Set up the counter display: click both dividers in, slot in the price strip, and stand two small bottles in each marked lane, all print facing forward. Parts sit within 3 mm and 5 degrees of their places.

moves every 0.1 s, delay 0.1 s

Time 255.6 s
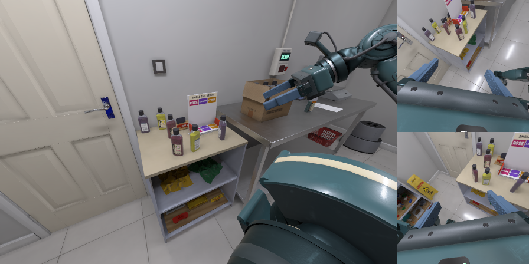C531 R545530344425559529539504592110e611547277 L427521280525565571570539440110e376539204 E456531

hold
B501500498
B504498492
B509496484
B513494476
B517492469
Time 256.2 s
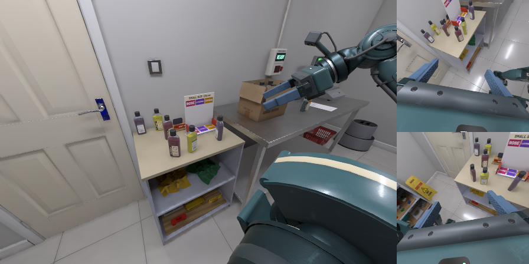C531 R545530344425559530539504592110e611547277 L427521280525565572569539440110e376539202 E456531

B520491461
B524489454
B527487448
B531485442
B533484437
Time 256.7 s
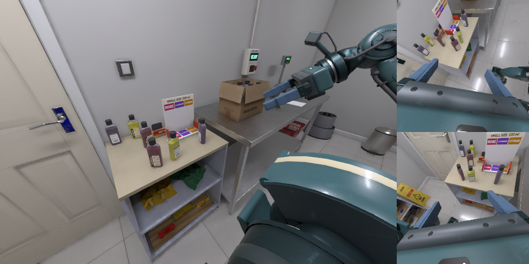C531 R545530344425559530539504592110e611547277 L427521280525565571569539440110e376539204 E456531

B536482432
B537481428
B539480425
B541480421
B541479420
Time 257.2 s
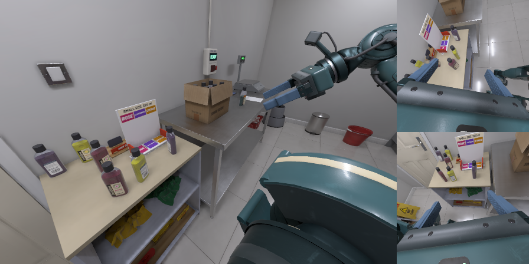C531 R545530344425559530539504592110e611547277 L427521280525565571569539440110e377539198 E456531

B542478418
B542478418
B542479420
B541480422
B540480423
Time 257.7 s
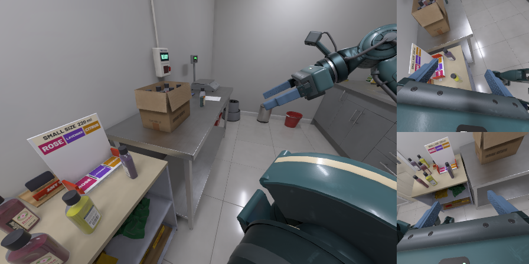C531 R545530344425559530539504592110e611547277 L427521280525565571569539440110e377539198 E456531

B539480424
B537481429
B535482433
B532484437
B529486444
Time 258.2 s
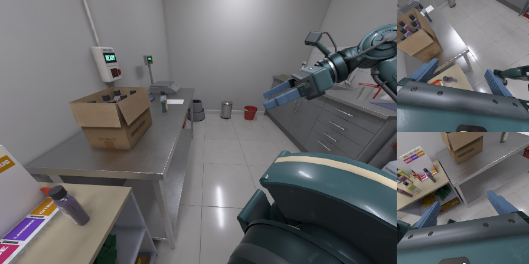C531 R545530344425559530539504592110e611547277 L427521280525565571569539440110e377539199 E456531

B526488450
B524489455
B520491462
B516493470
B512495478
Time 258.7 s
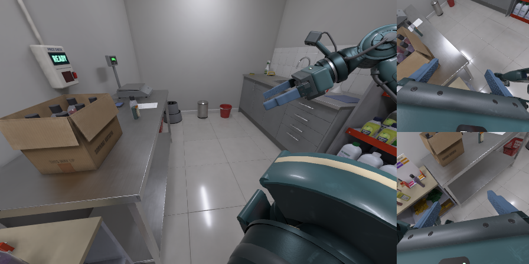C531 R545530344425559529539504592110e611547276 L427521280525565571569539440110e376539204 E456531

B508496485
B503498493
hold
hold
hold
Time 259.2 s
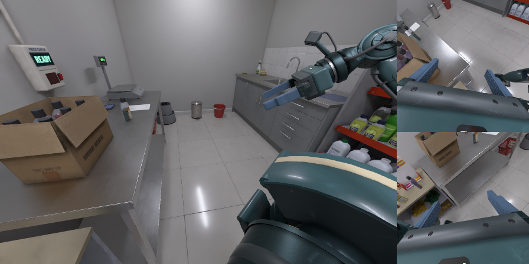C531 R545530344425559530539504592110e611547277 L427521280525565571569539440110e376539204 E456531

hold
hold
hold
E503500
E518502
E544504
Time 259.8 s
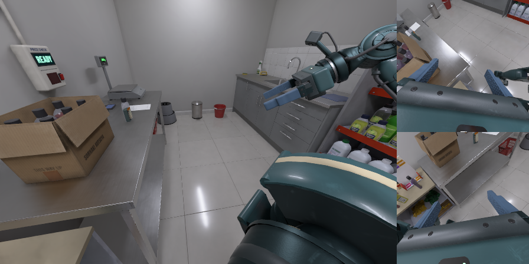C531 R547530343425559531541504591110e612547274 L428521282527565571568539438110e375539207 E457531

E575507
E605510
E629513
E647514
E657515
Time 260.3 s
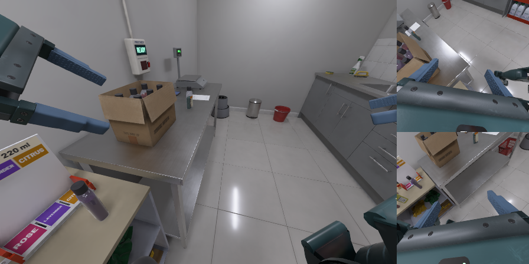C534 R595529306448559562578504562110e622545215 L462520308556565551532539414110e380538265 E485534

E657515
E648514
E630513
E605510
E574507
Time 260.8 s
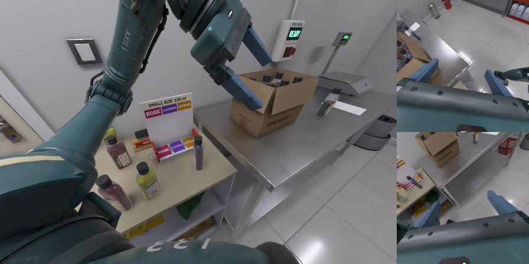C539 R622527205513559580598504481110e570544125 L535518307575565490455539420110e450536341 E534539

hold
hold
hold
hold
hold
hold
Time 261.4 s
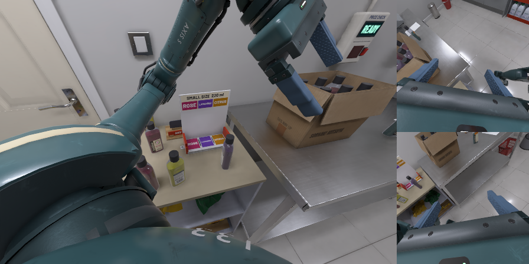C539 R617527187524559577594504467110e555543116 L546517300573565480444539427110e467536346 E542539

hold
L491508507499500501460
L482517515498500502460
L474524522497498502460
L470528525497496503460
L468530527498494504460
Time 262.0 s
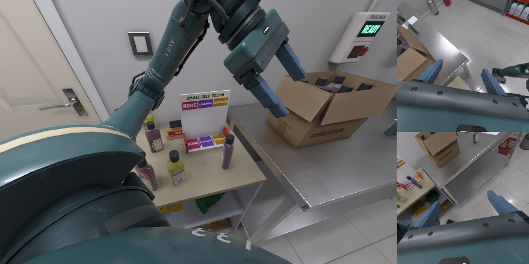C539 R617527187524559577594504467110e555543116 L536527309572567479446534423083e451545347 E542539

L467529527499492504460
L467529527499491504460
L467529527499491505467
L468529527498490505500
L468529528498489505500
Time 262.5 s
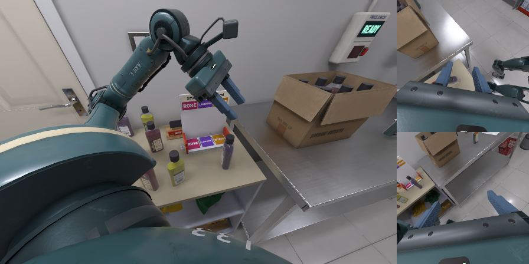C539 R617527187524559577594504467110e555543116 L518544325569572489457528414038e419549336 E542539

L468528527498490505500
L467527527498490505500e447446452
L467526528498489504500e461445452
L465525529498488504500
L465526530498488504500
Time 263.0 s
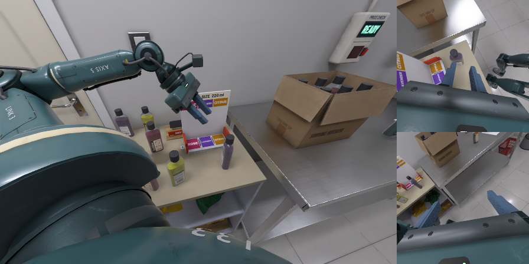C539 R617527187524559577594504467110e555543116 L499559340564577500474522406032e395525313 E542539

L465525531497487504500
L465524531497487505500
L465523531497488505500
L465523532497487504500
L466522532497487504500
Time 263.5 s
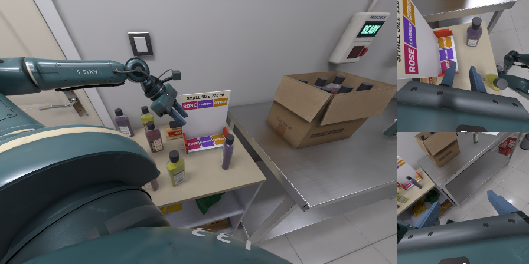C539 R617527187524559577594504467110e555543116 L480572357557582510496515401032e391518304 E542539

L469522534497488504500
L473522537497489504500
L479523540496490503500
L484523542496491502500
L490523544497492501500
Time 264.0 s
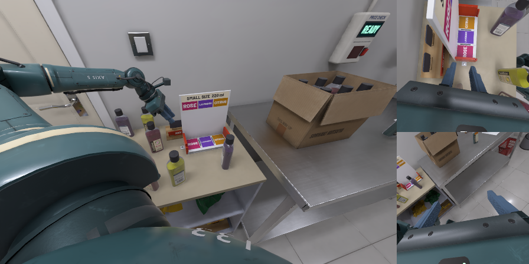C539 R617527187524559577594504467110e555543116 L467583376550585514513508401032e393520308 E542539

L495522546498494501500
L500521545497496501500
L504521544497496500500
L506518539498497499500
L507513532498498499500
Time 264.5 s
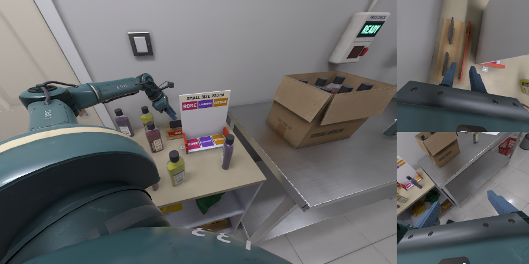C539 R617527187524559577594504467110e555543116 L465596400548587513523502403032e403540324 E542539

L506507519
hold
hold
hold
L496512510503499501500
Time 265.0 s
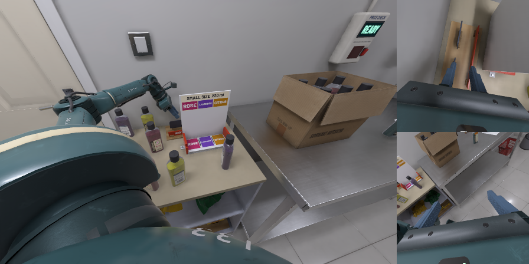C539 R617527187524559577594504467110e555543116 L467599406549586512524500403032e410549330 E542539

L493525518506498502500
L495534513505498501500
L498536504
L499530500
L500520500500500500490
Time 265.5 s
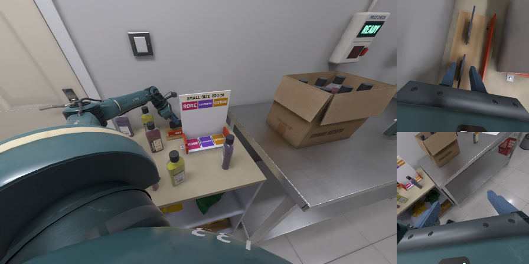C539 R617527187524559577594504467110e555543116 L465615411547586519526506404032e413555331 E542539

L500510500
hold
L500500500
L500500500500500500478
hold
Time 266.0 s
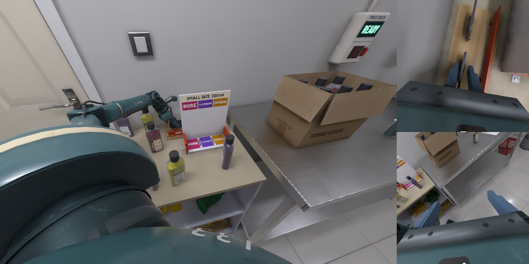C539 R617527187524559577594504467110e555543116 L465618411547586519526506404018e414556331 E542539

hold
hold
hold
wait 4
Le500493502
hold
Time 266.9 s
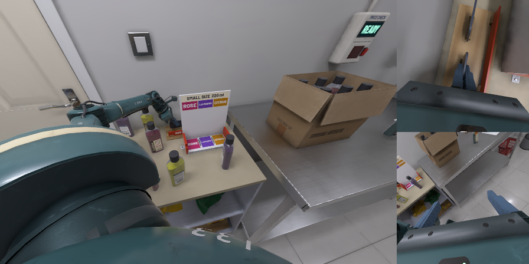C539 R617527187524559577594504467110e555543116 L465618411547586518526506404003e414555332 E542539

Le500492502
Le500490502
L499500500
Le500493501
L500501499
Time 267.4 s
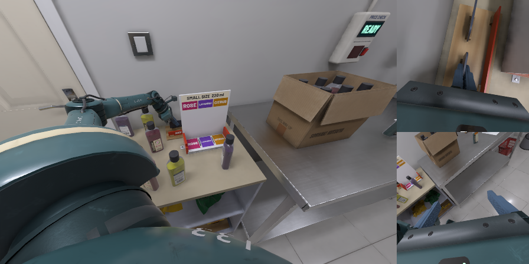C539 R617527187524559577594504467110e555543116 L465617411547586519526506404003e414551333 E542539

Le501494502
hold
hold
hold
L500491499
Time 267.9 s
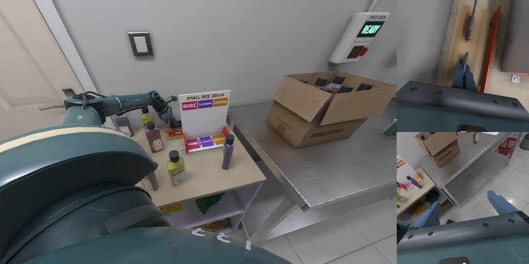C539 R617527187524559577594504467110e555543116 L465617411547586519526507404003e414549333 E542539

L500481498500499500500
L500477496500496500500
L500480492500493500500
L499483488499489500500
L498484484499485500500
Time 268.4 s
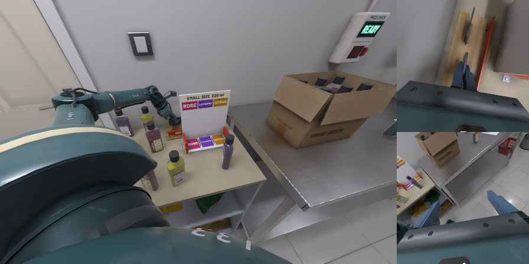C539 R617527187524559577594504467110e555543116 L465609409545586522532507405004e410545330 E542539

L498485482499483500500
L499486481499483499500
L499487481499483499500
L499488480499483499500
L500489479499483499500
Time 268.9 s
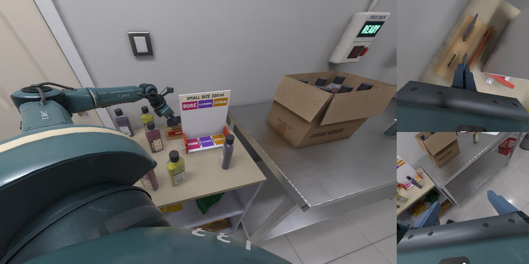C539 R617527187524559577594504467110e555543116 L464600399536587534562505422003e398537320 E542539

L500490476499483499500
L502492472499482500500e489495486
L504494469499482500500
L507497463499483499500
L511502459498484499500
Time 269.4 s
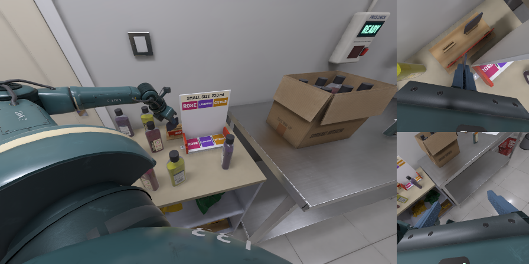C539 R617527187525559577594504467110e555543116 L465595383524586544584504446003e393534312 E542539

L518505462499483499500
L525507470499483499500
L533508482499483499500
L539509494499482500500
L543510504499482500500
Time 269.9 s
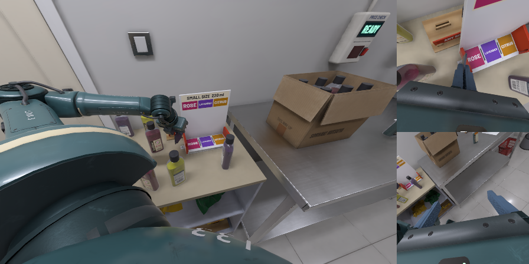C539 R617527187524559577594504467110e555543116 L479598368511587548597502475003e403541325 E542539

L544511511500483499500
L544513515501484499500
L542515517500484499500e555520526
L542516518500484499500
L540516519501485499500
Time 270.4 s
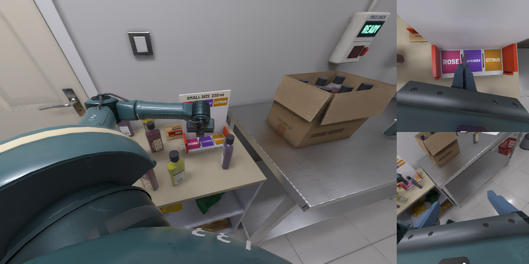C539 R617527187525559577594504467110e555543116 L503606375496587549600501507003e433554342 E542539

L534516516501487499500
L526513513500490499500
L514507507500495500500
L505502502
hold
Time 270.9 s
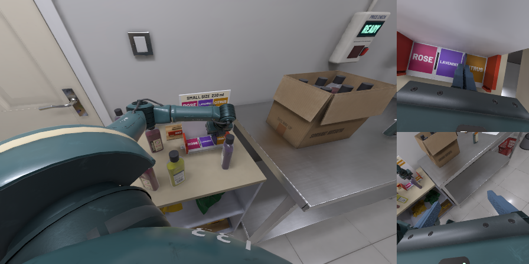C539 R617527187524559577594504467110e555543116 L516612381487587548597500525003e449559344 E542539

hold
L497500507500500499500
L496500512
L497501509500500499500
L499502503
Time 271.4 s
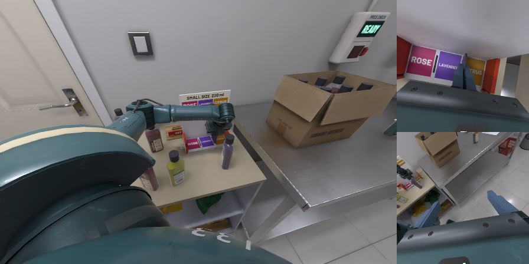C539 R617527187524559577594504467110e555543116 L516612384488587548597499525003e448559344 E542539

L499505500
L499507500
L500509500
L500511500
L499512500
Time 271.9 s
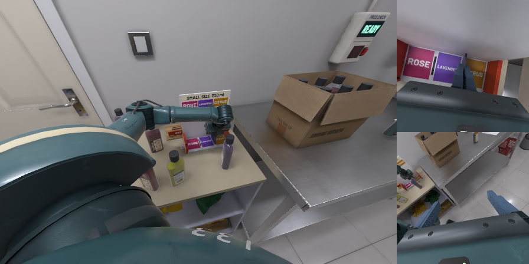C539 R617527187524559577594504467110e555543116 L515615385489587548597498525003e448561344 E542539

L499515501
hold
L498515500
L498515500
hold
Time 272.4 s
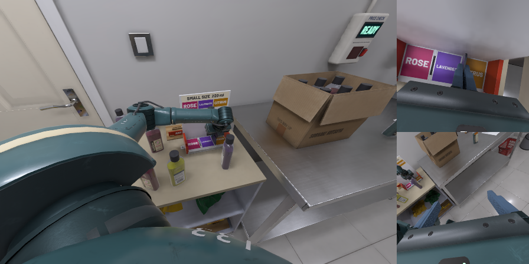C539 R617527187525559577594504467110e555543117 L516616386489586549597498525003e448561344 E542539

L498513500
L498506500
L498500500
L498498500
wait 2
L499499501
